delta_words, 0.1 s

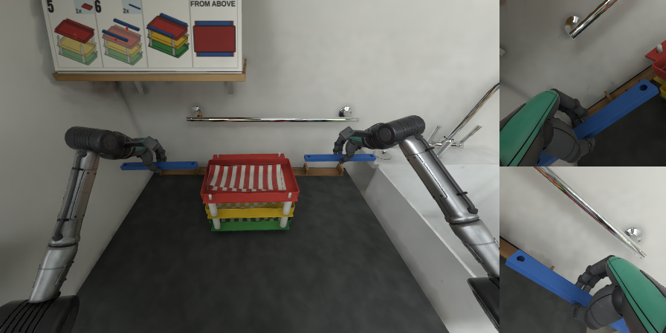R 316 359 468, -1 99 16, 1 -16 99, 19, tips 15 28 124, 24 62 126, 6 63 125, -10 42 56, -22 41 51. L -301 361 425, 1 99 14, -1 14 -99, 19, tips 15 -28 124, 24 -62 126, 7 -62 126, -10 -43 56, -22 -42 51. Base. Head 0 33. Camera 551, 0 65 76, 100 0 0

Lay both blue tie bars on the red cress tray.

R up 20 tipaway 0 close 15t501514496i499492498m500493498r500500500l500500500 L up 20 away 1 tipaway 0 close 15t502485496i498511496m499505498r500500500l500500500 B500500500
